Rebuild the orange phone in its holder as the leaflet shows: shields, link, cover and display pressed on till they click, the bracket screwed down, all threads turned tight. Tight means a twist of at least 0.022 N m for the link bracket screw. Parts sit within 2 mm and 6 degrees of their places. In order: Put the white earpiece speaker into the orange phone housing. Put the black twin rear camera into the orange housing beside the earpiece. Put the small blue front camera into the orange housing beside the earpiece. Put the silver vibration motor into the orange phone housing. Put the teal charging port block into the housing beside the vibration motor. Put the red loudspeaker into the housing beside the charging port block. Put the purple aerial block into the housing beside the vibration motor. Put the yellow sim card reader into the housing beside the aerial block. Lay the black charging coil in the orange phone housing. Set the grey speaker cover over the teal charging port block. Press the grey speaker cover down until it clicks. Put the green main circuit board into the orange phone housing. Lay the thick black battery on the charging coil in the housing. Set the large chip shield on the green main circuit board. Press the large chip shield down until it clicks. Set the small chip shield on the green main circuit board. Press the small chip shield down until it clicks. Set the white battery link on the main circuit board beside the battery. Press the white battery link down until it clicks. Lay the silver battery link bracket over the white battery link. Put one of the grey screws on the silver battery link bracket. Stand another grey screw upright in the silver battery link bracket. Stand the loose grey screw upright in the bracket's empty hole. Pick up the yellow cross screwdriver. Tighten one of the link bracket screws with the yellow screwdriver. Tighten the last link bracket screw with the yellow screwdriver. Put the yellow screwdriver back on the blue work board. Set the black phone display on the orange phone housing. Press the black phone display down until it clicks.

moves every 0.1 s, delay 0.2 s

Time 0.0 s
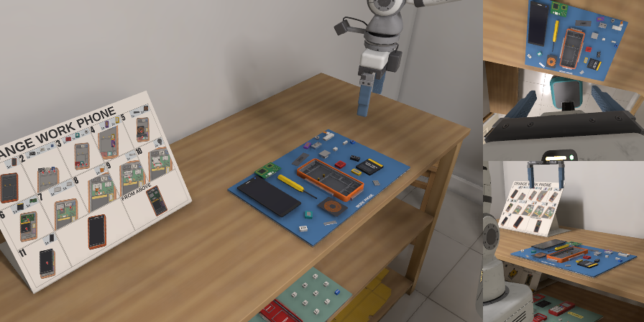C535 R572621479500600500548500588110e652542437

hold
R500502500
R500508500e500509500
R500517500e500518500
R500524500e500523500
R500527500e499522500
R500525500e499521500
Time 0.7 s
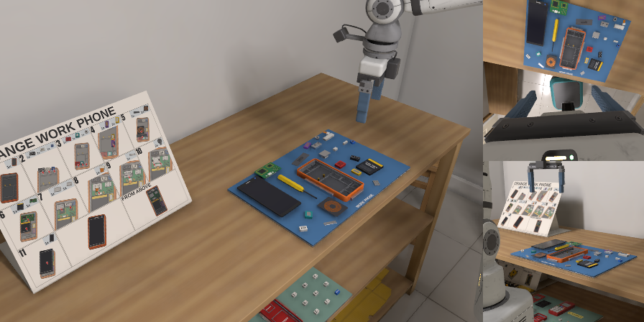C535 R571626479500600500548500588110e652545437

R500521500e500520500
R500520500e500520500
R500519500e500520500
R500518500e501520500
R500513500e502520499
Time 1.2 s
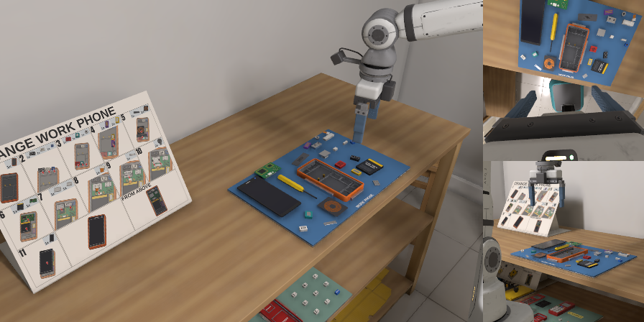C535 R571639479500600500548500588110e651557437

R500506500e502513499
hold
hold
hold
hold
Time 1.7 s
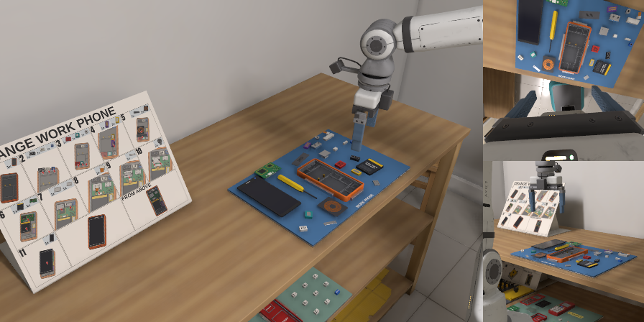C535 R571643479500600500548500588110e652564437

R498501498500502500460
R494500495500505500460
R485500489500512500460
R476501482500520500460
R469505477500527500460
R464510473500531500460
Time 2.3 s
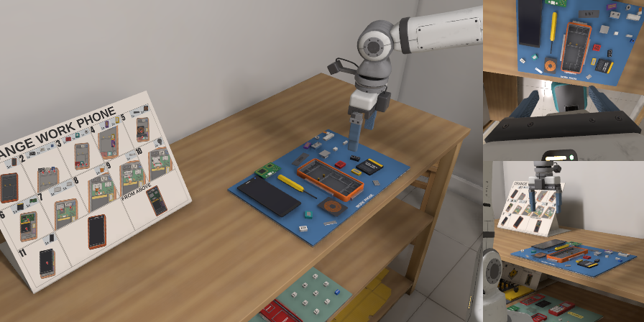C535 R568643476500600500555500583095e650564437

R462518472500532501460
R462526472500532501460
R464532474500530501460
R468536476500527501500
R477535483499520501500
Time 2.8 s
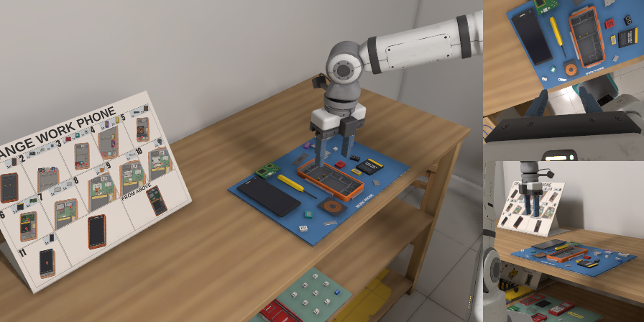C535 R548653461501600500593499537053e632569438

R486531490499513501500
R494524496
R498516498
R501508500500500500500
hold
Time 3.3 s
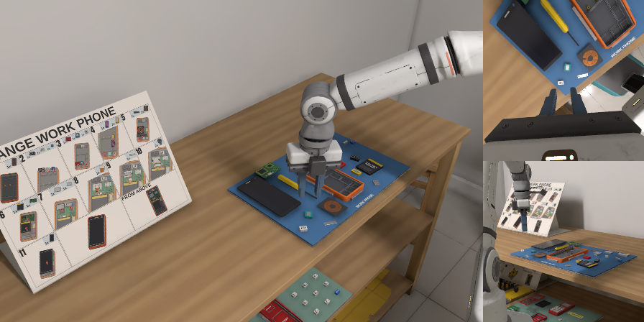C535 R539668455500600500599500511027e623573438

hold
hold
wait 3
R499505499
R498511497
R497518493
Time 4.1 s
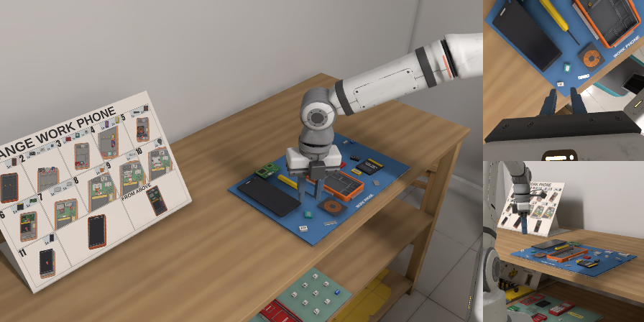C535 R539670455500600500599500511027e622574438

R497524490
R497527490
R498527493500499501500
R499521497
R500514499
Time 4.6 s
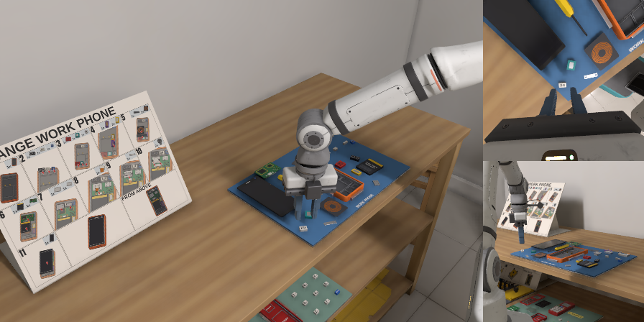C535 R537683450500600500599500511027e616577438

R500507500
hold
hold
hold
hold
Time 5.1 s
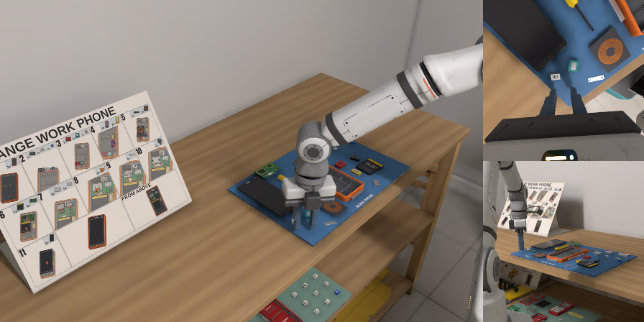C535 R537687450500600500599500512027e615578438

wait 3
R500496500
R500491500500499500540
R500486500500495500540
R500483500500489499540
R500484501500478499537
R500487502500469500500
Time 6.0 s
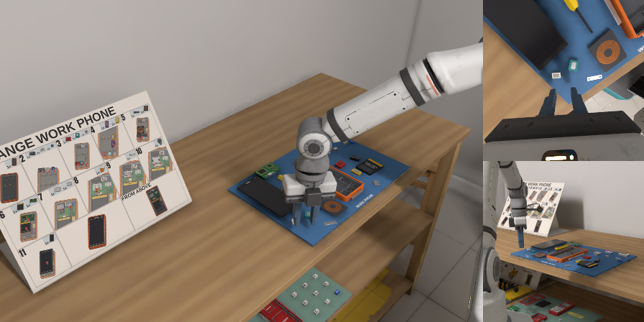C535 R537683450500600500599500517038e617576437

R500493502500467500500
R500497501500469500500
R500500501500478500500
R500500501500488500500
hold
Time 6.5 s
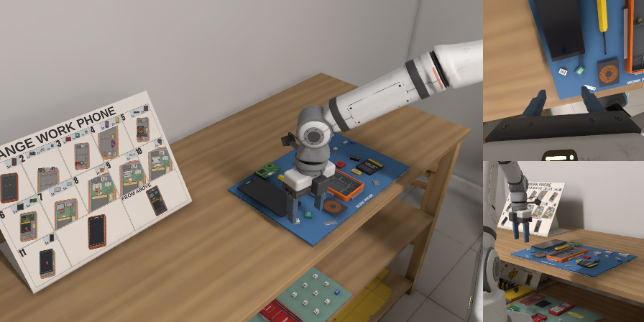C535 R537678451500600500576500565070e618576438

hold
hold
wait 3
R500500501500502500460
R499500502500506500460
R496500505500516500460
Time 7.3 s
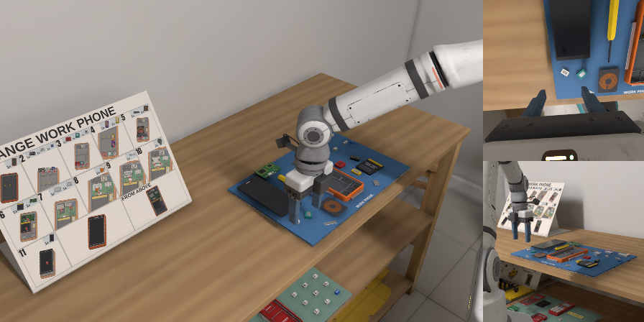C535 R537678451500600500572500569070e618576438

R494501508500525500465
R494505510500530500500
R494509510500530500500
R495514507500523500500
R497517505500515500500
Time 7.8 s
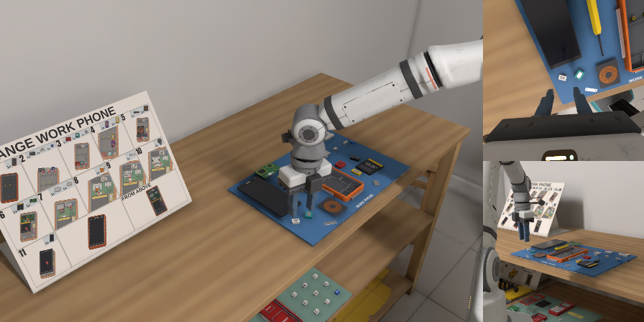C535 R535679454500600500591500542034e616577439

R499514502500507500500
R500511501
R500506500
hold
hold
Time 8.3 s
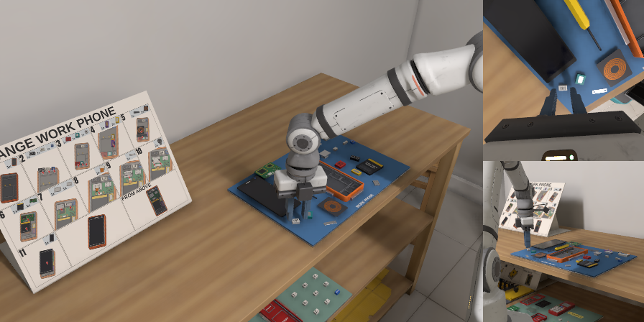C535 R533687457500600500598500518026e611580441

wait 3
R500502500500502500500
R500505500500503500500
R500506499500502500500
R500504499500502500500
R500502500
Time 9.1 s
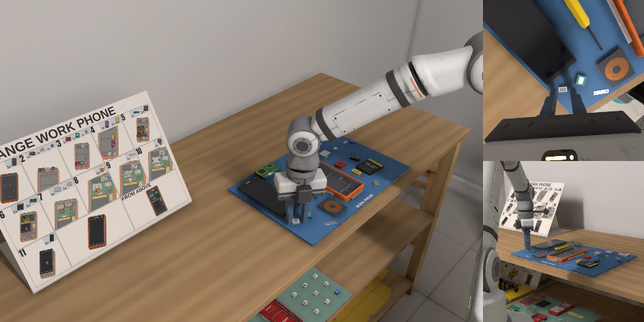C535 R533688457500600500599500516026e611581441

R500502500500501500500
hold
hold
R500500500500500500490
hold
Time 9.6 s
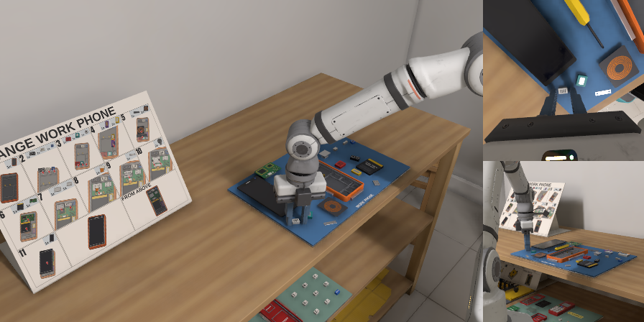C535 R533690456500600500599500514026e610581441

hold
R500499500
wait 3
R500496500
R500492501
R502488506500498500500
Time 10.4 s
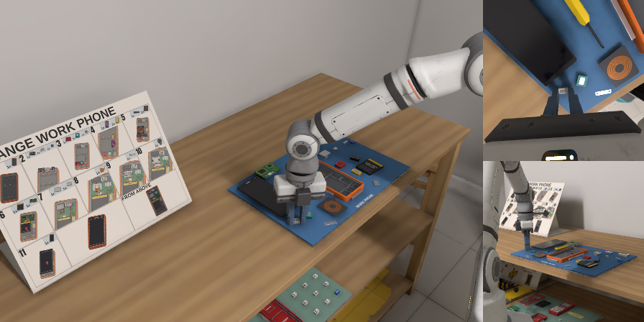C535 R533689456500600500599500514018e610581441

R504486513499496500500
R508486524498492498500
R511490535498488497500
R513495544497485496500
R514499547497484496500
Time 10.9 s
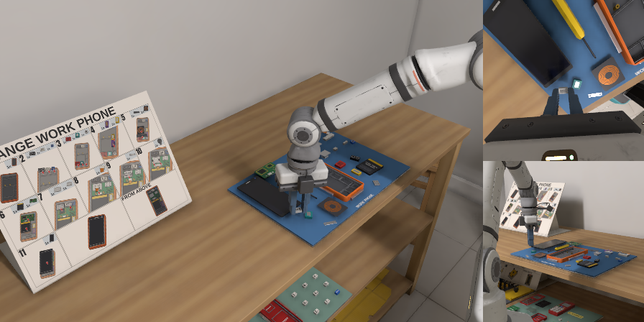C535 R536683464502600498597498522018e613580445

R514500548497484496500
R515500547498484495500
R515500548498483495500
R514500547499484495500
R513501545499485495500
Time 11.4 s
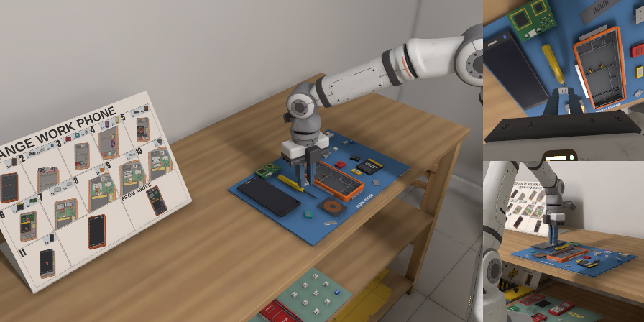C535 R542682487510599494588494547018e612583455

R512502540499486496500
R509505529500490497500
R506507518500494498500
R502507507500497499500
R501505503
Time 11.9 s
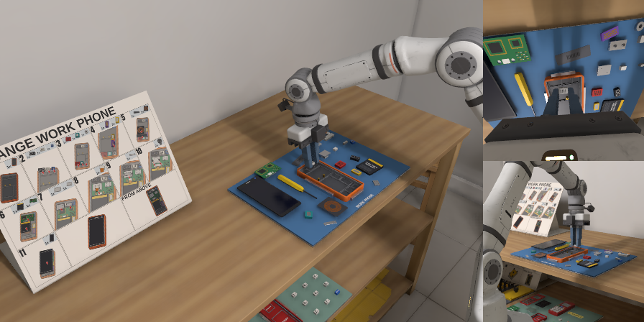C535 R549684509519598495571490569018e610589466

R500502500501500500500
hold
hold
hold
hold
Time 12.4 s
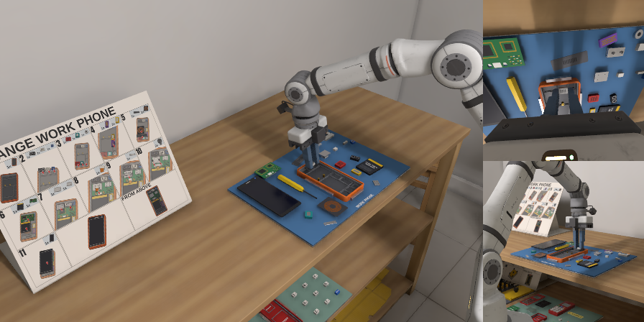C535 R550686510520598496570489571018e609590467

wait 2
R500502500
R500505500
R500505500
R500503500
R500502500
R499501500
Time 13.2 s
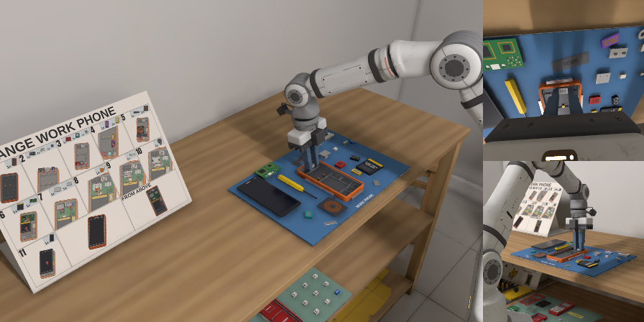C535 R549687510520598496570489570018e609590467

hold
R499500500
hold
R499501500
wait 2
R500501500500500500503
hold
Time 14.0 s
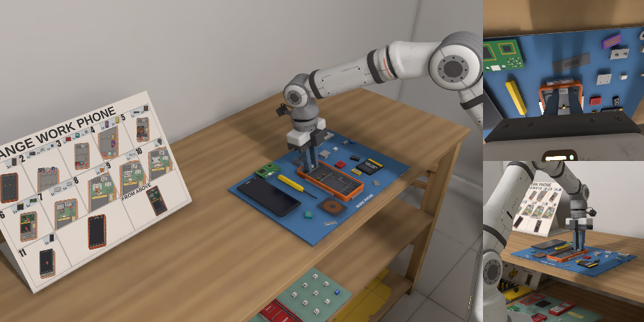C535 R549688510520598496570489570018e608591467

R500500500
R500499500
R500497500
R500495500
R500494500
R500494500
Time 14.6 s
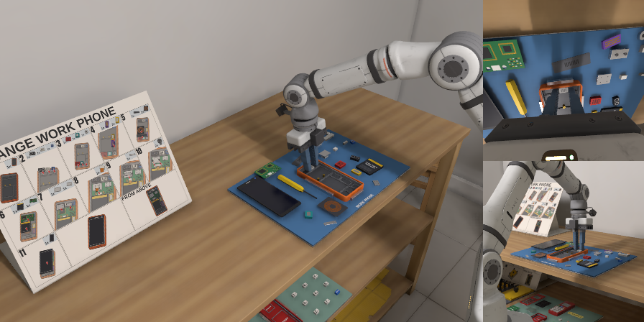C535 R549687510520598496570489570021e608591467

R500496500
hold
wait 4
R500498500
R501497500
R506495502500499501500
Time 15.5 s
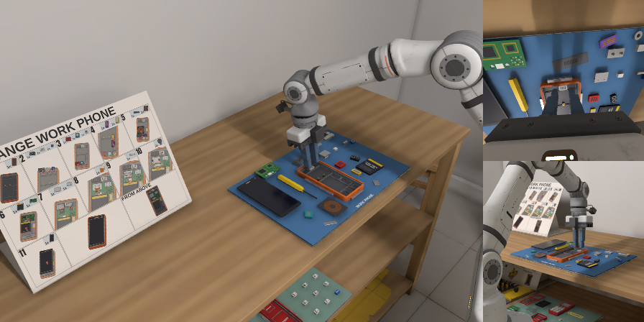C535 R549685510520598496570489570021e609590467

R513495505500497502500
R524495510501493504500
R535498514501490506500
R544499517500488508500
R546499518500488508500
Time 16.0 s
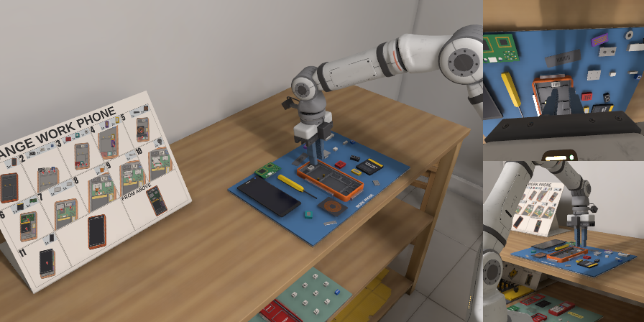C535 R556683513516599498565491575021e617584466

R544500518500488508500
R540502516500489507500
R530505512500492505500
R518507507500495502500
R507508503
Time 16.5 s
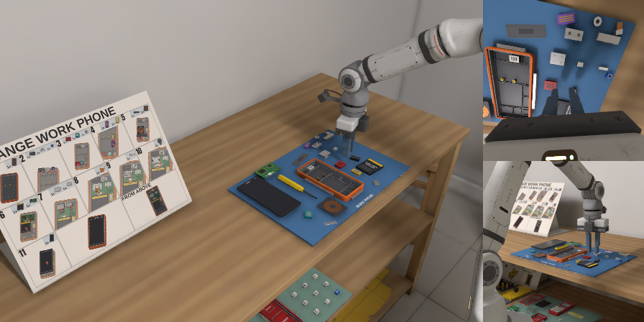C535 R579684522501600499549500587021e633576466

R502506501
R500503500
hold
hold
hold
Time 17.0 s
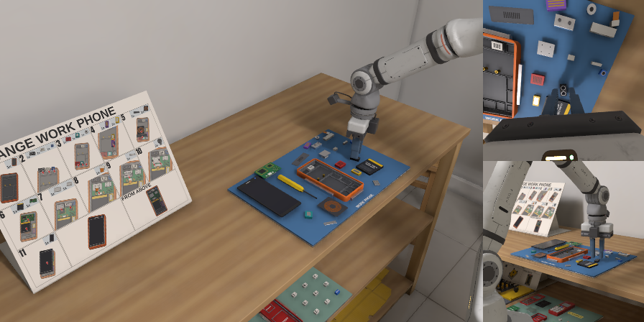C535 R582687524500600500546500589021e634576467

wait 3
R501502499500501501500
R501505499500502501500
R501505500500503500500
R500504500
R500502500500501500500
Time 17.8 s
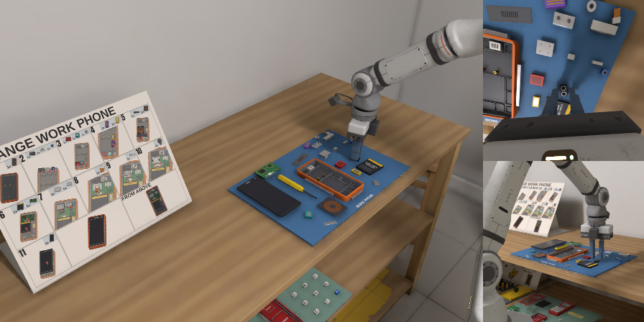C535 R582688523500600499548501588021e633576467

R500501500500501500500
R500501500
hold
R500500499500500500492
hold
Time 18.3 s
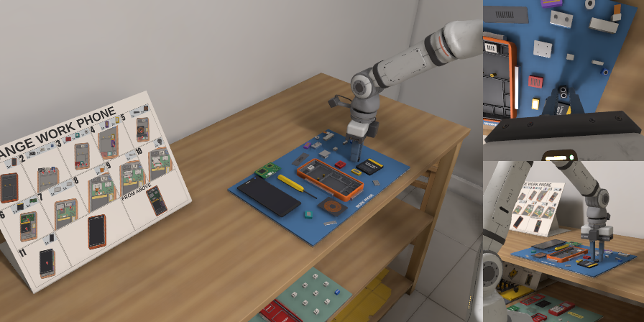C535 R582689523500600499550500587021e633577467

hold
hold
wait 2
R501496500
R500492500501499500500
R495488498502496499500
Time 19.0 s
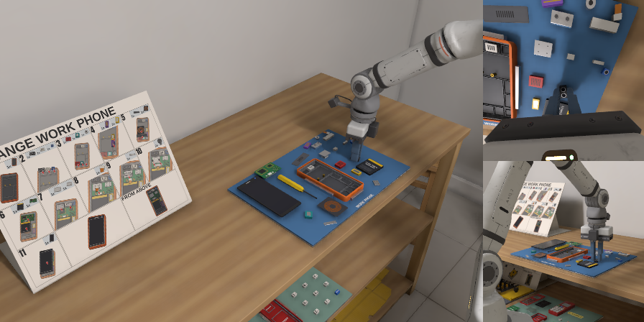C535 R582689523500600499550500587014e633576467

R489486495503490498500
R479487491505480496500
R470491486508470495500
R462496483511464496500
R459498482513461497500
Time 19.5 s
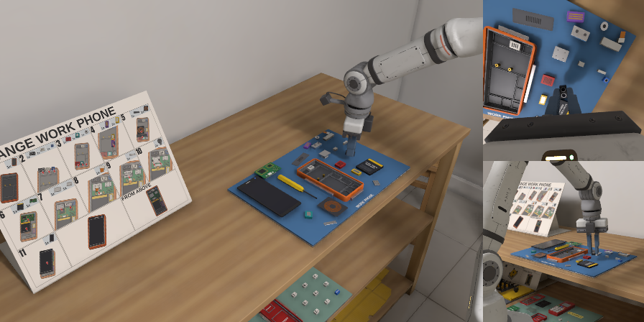C535 R576683521503600506529493595014e632575463

R459499481513460499500
R459500481513461501500
R462501482512463503500
R466502483511466504500
R475503488508475504500
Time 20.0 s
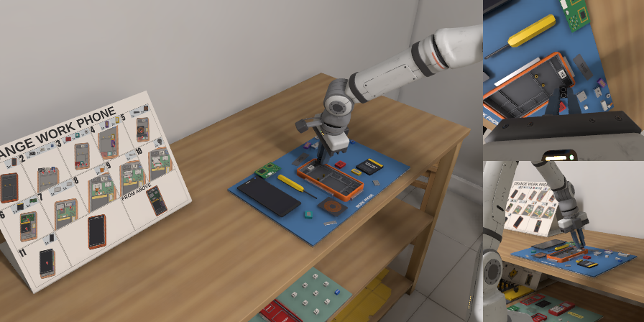C535 R552683510491595531455468583014e625575453

R485505493504485503500
R493506497501493502500
R498505499
R501503500
hold
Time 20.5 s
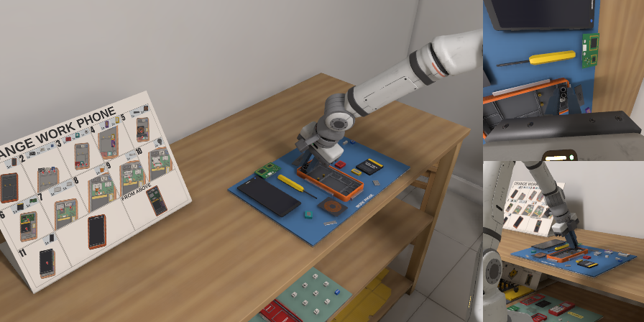C535 R544685506478591534436460566014e623575452

hold
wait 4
R500502501
R499505502
R499505502
R500503501
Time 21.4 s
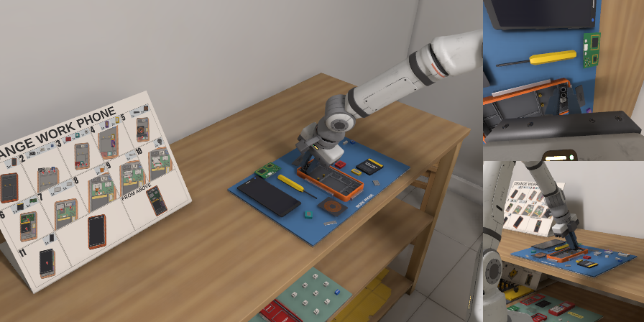C535 R545686507478591534436460566014e623576453

R501501499
R500501498
hold
R500500499
hold
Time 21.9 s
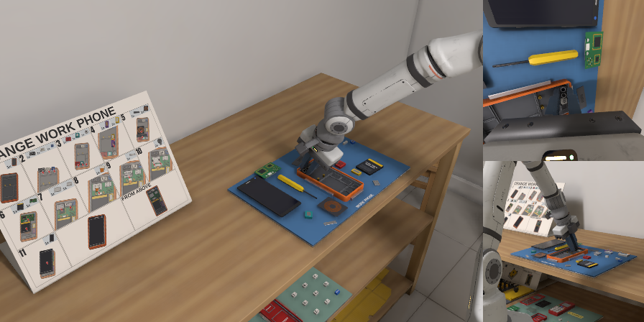C535 R545687507478591534436460566014e622576453

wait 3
R500500500500500500503
hold
hold
R500498500
R500497500
R500495500
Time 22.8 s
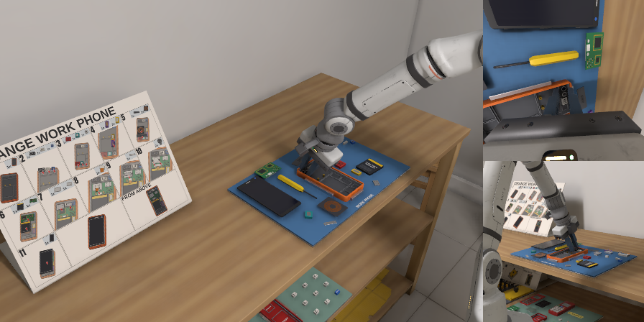C535 R544688506478591534436460566017e622576453

R500494500
R501494500
R501496500
hold
hold
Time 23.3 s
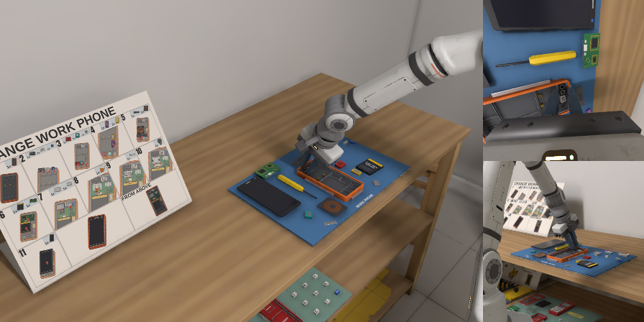C535 R545685506478591534436460566017e623575452

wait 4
R500498500
R500497500500501500503
R504496503499505499500
R510495509498510499500
R519496518495520498500
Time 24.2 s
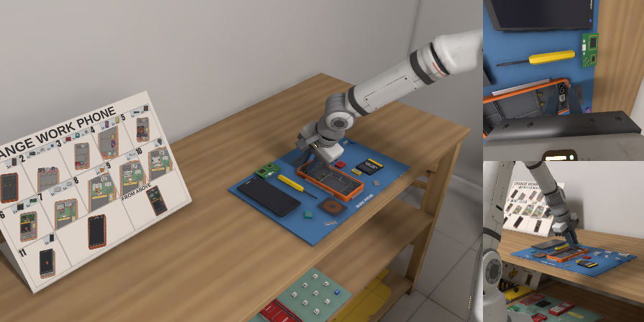C535 R545684507479592534437460567017e624575452

R527498525493529497500
R532500531491535497500
R535501533489538499500
R536500534489540500500
R536500534489540501500
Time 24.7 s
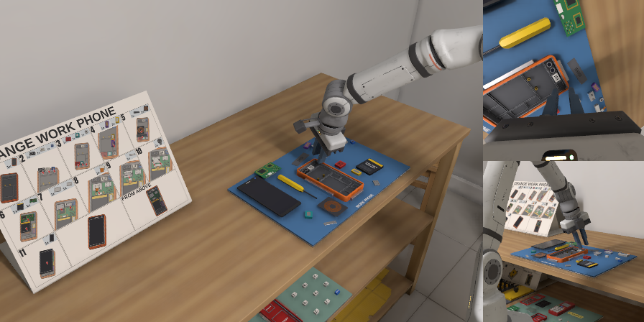C535 R558683518497596528475472593020e625577459

R536500533490539503500
R536500533491539505500
R535501531492537505500
R531503529493533505500
R522505521496524505500
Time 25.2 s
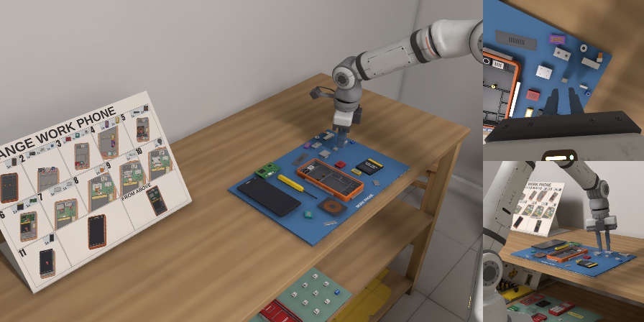C535 R577683536504600507546492588020e630581473

R514508512498515503500
R506507505499507501500
R502506502
hold
R500501500
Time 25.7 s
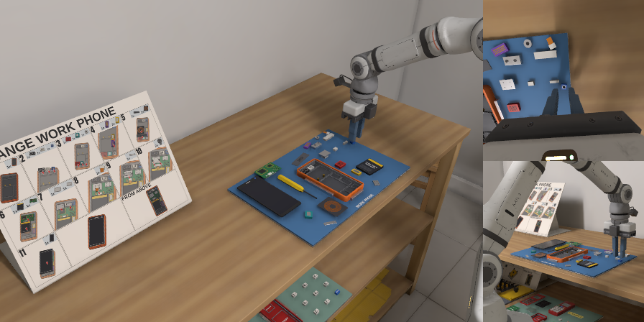C535 R586686544500600500572500569020e633582478

hold
hold
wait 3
R500500499500511500500
R500501499500521500500
R500503499500516500500
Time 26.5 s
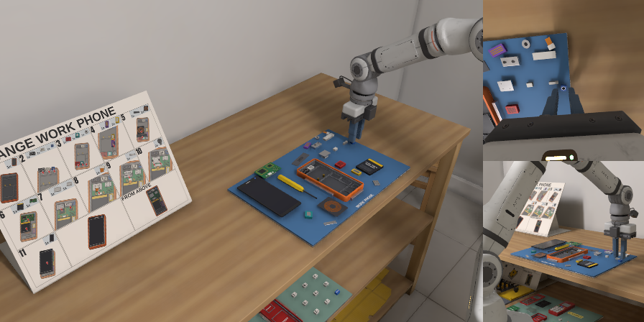C535 R586687544500600500573500568020e633582478

R501505500
R501505500
R500504500
hold
R500501500
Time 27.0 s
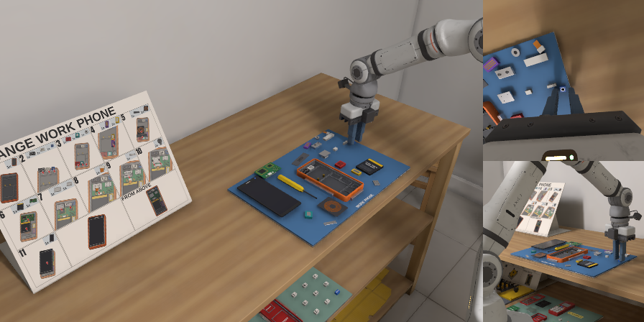C535 R586689544500600500584500554020e632583479

hold
R500500500500500500491
R500500500
hold
hold
R500500500500500500497
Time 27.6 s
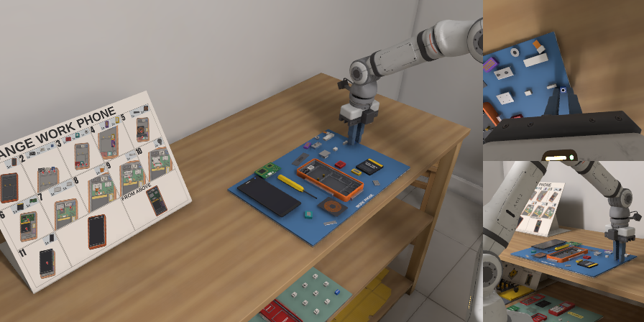C535 R586689544500600500584500554012e632583479

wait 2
R500496500
R500492499500501500500
R497487497499504501500
R492486493498509502500
R484487486496517505500
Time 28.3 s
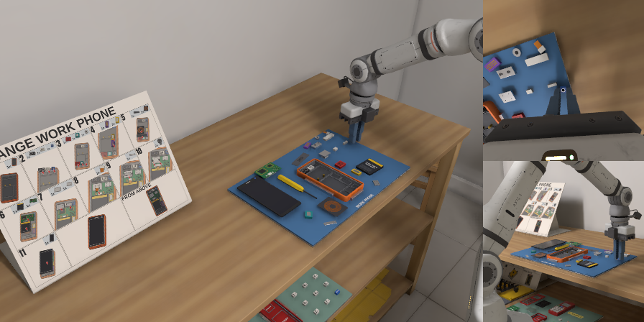C535 R585686543499600499586501551012e633582478

R478491479494525507500
R474495475493530510500
R471499473494532511500
R470499473495533512500
R469500472496534513500
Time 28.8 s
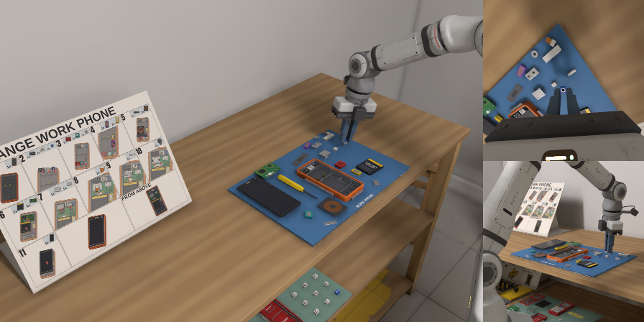C535 R573682533484598494598517507012e633579472

R470500473498534514500
R471499472500533513500
R472499474502531512500
R475501477503528511500
R482504483502521508500
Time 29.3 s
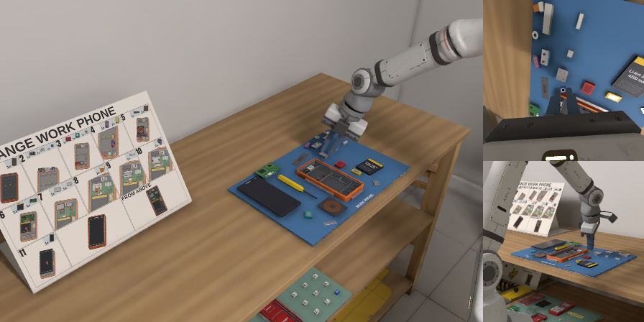C535 R557682518462592509578538451012e634574461

R489506489501513505500
R495506495
R498504499501501501500
R500502500
R500501500500500500500
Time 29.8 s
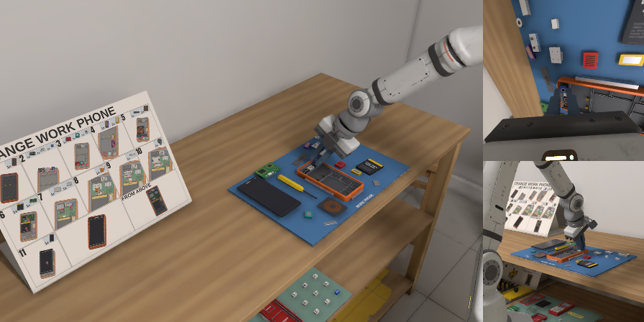C535 R551685513457588520563545436012e632573457

hold
hold
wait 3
R501503500
R501505501
R500505501
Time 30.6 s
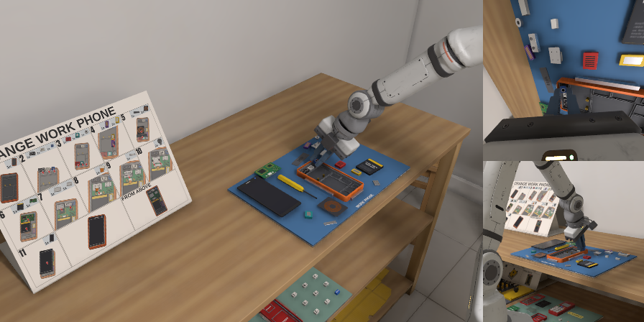C535 R551685513457588521562545436012e632573457

R500503500
hold
R501501500
R502500500
R502500500
